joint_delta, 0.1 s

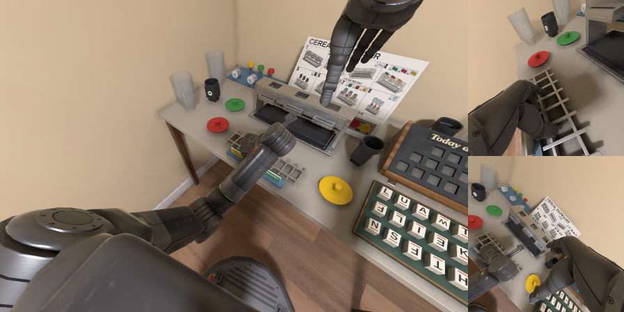R joints 124 16 -79 99 -96 100 -98, 437 12 383, 0 0 -100, 100 0 0, 96, tips 15 -12 123, 21 106 124, 4 106 125, -13 107 122, -28 104 102. L joints 32 -3 -24 98 -33 -114 87, 517 162 21, 22 -6 -97, -25 -97 0, 50, tips 15 -8 124, 15 -101 125, 7 -44 74, -10 -40 66, -21 -39 59. Torso joints 244. Base. Head 26 48. Camera 105 34 545, 54 29 -79, 43 -90 -4

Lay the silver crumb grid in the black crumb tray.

L500500500500500500500482t501485499i500516503m500500497r500500497l500500497 B500500500
